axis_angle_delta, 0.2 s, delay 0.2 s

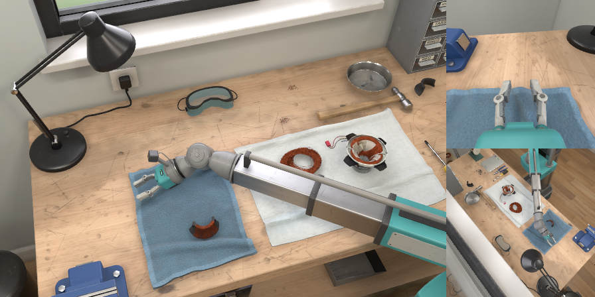R 577 802 882, -1 91 -41, 100 1 0, 32. Camera -231 795 1990, 61 -18 -77, -28 -96 -1

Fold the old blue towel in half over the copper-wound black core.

position: 1.3 0.0 -0.2; rotation: -0.98 0.19 0.05 0.3
